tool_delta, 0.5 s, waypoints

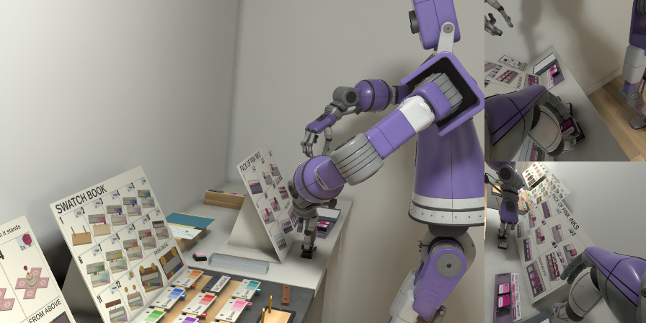R 285 382 2050, 0 100 0, -89 0 -46, 42, tips 16 19 124, 24 75 125, 6 76 125, -10 40 66. L 236 585 1694, 0 100 0, -24 0 -97, 27, tips 16 -28 123, 24 -70 125, 7 -70 125, -10 -43 55. Base. Camera 625, 2 21 98, 100 -8 0

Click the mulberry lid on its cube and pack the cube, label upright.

R500500500500500500499t500500500i500501500m500500500r500500499 L500499520500500500485t503471488i497516496m499516494r500500500 B500500500
